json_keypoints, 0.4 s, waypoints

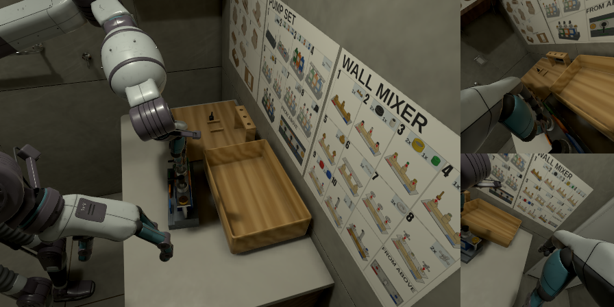R 613 -354 1209, 1 0 -100, 100 0 1, 119, tips 21 -14 152, 30 130 154, 6 130 154. L 694 12 1086, -3 -2 -100, -16 -99 3, 6, tips 28 -38 153, 30 -73 155, 9 -56 79. Camera 765 -637 1711, 10 72 -69, 99 -11 2
{"right": {"points": [612.0, -354.3, 1329.4, 543.2, -354.2, 1209.0, 682.2, -354.0, 1209.8], "thumb": [21.3, -13.7, 151.9], "index": [29.9, 129.7, 153.6], "middle": [5.8, 130.3, 154.5]}, "left": {"points": [697.0, 14.5, 1206.4, 691.6, -1.1, 1086.8, 695.7, 24.8, 1086.1], "thumb": [27.6, -38.2, 153.0], "index": [29.7, -73.4, 155.2], "middle": [8.5, -56.2, 78.6]}}

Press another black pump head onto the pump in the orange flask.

{"right": {"points": [612.0, -354.2, 1329.4, 543.2, -354.1, 1209.0, 682.2, -353.9, 1209.8], "thumb": [21.2, -13.5, 151.9], "index": [30.0, 129.5, 153.6], "middle": [5.7, 130.2, 154.5]}, "left": {"points": [697.5, 17.8, 1201.9, 689.7, 5.3, 1082.4, 695.1, 24.6, 1081.7], "thumb": [30.7, -65.3, 143.8], "index": [29.0, -46.3, 143.3], "middle": [8.6, -56.1, 78.3]}}
